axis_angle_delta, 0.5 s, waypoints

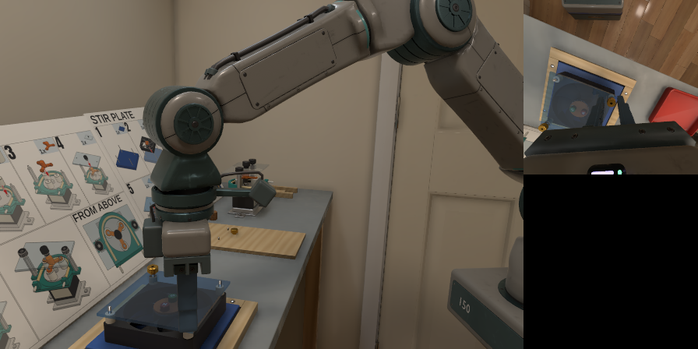R 646 132 73, 0 0 -100, -11 99 0, 24. Base. Camera 609 585 341, -10 -97 -22, -100 10 2

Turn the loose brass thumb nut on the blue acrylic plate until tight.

position: 0.0 0.1 0.0; rotation: 0.00 0.00 1.00 65.7
base: 0.0 0.0 0.0
